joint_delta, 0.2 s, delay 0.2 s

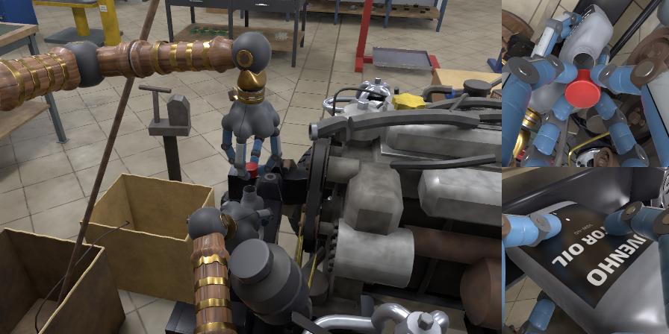R joints 7 28 -68 95 1 -65 74, 664 255 89, 60 41 -68, 79 -23 56, 71, tips 0 -47 178, 44 -5 177, -5 44 177, -44 5 177. L joints 51 78 -83 105 -100 100 90, 672 264 294, 0 0 -100, 79 61 0, 32, tips 0 21 179, 25 -1 179, 0 -30 179, -26 0 178. Torso joints 338. Camera 264 -402 839, 43 70 -57, 85 -52 0

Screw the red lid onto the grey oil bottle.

R501499500504499499499485t498529486i470526485m525466481r534474482 L507478459495466463493485t501473483i458498471m501543472r538499475
